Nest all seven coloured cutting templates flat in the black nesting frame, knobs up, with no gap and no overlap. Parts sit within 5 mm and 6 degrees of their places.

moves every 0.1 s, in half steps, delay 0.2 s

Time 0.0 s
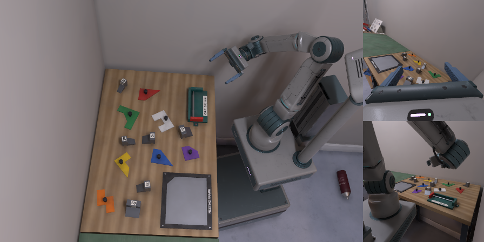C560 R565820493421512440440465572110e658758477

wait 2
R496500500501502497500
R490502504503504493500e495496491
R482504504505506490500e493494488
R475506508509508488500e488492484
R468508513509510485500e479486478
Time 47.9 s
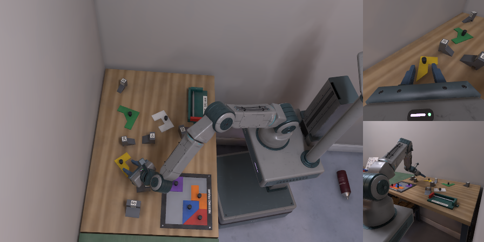C560 R470881404437556553565501576043e560800423

R475530525
R466542532498502501500
R461542533
R467538530
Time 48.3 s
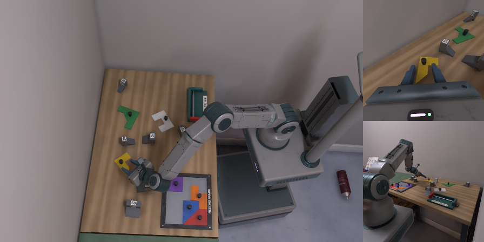C560 R467884406437556553565501576043e558803424

R474526523500498500492
R480518517
R487510510
hold
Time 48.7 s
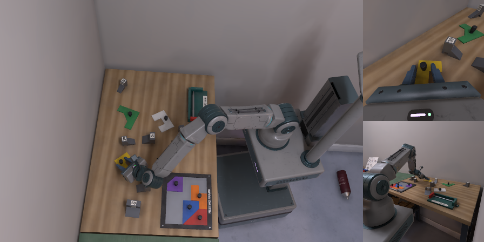C560 R460892412437556554566502575035e555810425

hold
hold
R500502500499500498466
hold
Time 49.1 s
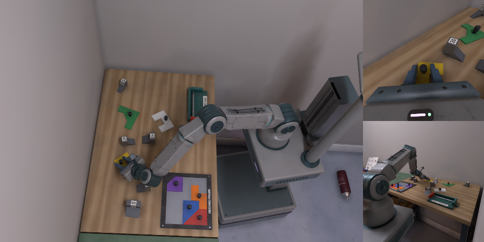C560 R459893414437556553565502576035e554811426

hold
hold
R500502500500500500500
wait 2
R500480500
R501456497500498500500
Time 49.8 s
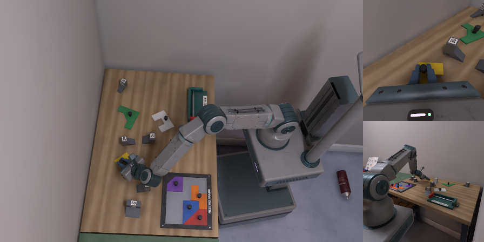C560 R459893414437556553565502576017e554811426

R506426491500490500500
R515416482500480500500
R524430474501470497500
R529458466501464497500
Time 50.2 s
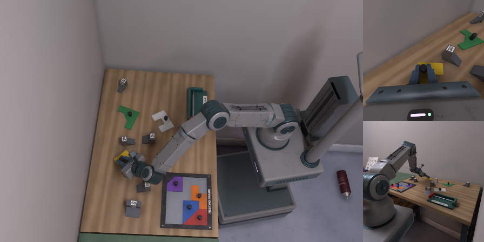C560 R460883412434556550562502579017e556805428

R533484461501460497500
R534494460502460499500
R535500462502460499500
R534500463502460499500e517468525
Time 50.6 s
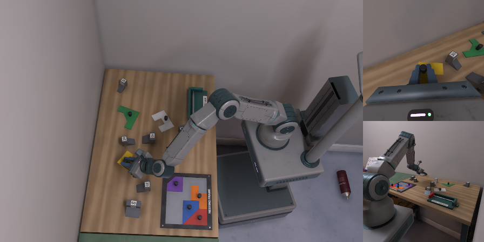C560 R465875405424557532540500592017e563791432

R534500460499458498500e517472527
R534500460499458498500
R537500461502458499500
R537500461502460499500
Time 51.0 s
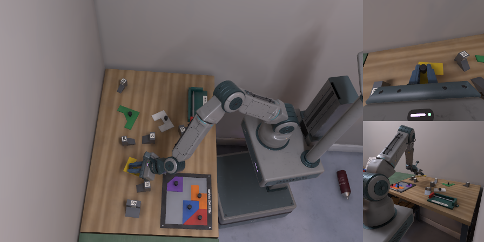C560 R473875396418557507508499600017e568783437

R537500461502460499500
R536500459500460500500
R539500460500458500500
R539500460500458500500
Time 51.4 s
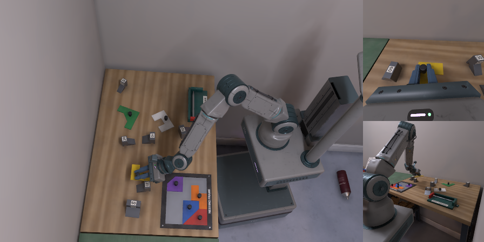C560 R480875389419557488483497599017e570780441

R539500460500458500500
R539500460500458500500
R542500461500458500500
R542498461501458502500
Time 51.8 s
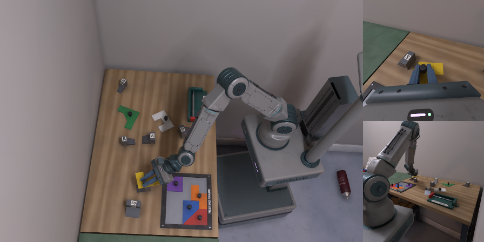C560 R489875380427557463453496588017e570780450

R542498461501460502500
R540500462500460500500
R543500462500458500500
R544500464500458500500
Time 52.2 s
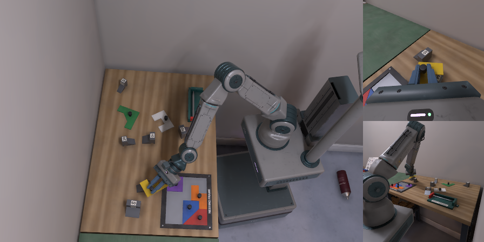C560 R497875372439557444430495571017e567783459

R544498464501458502500
R543498462501458502500
R544498464498458501500
R544500464498458501500
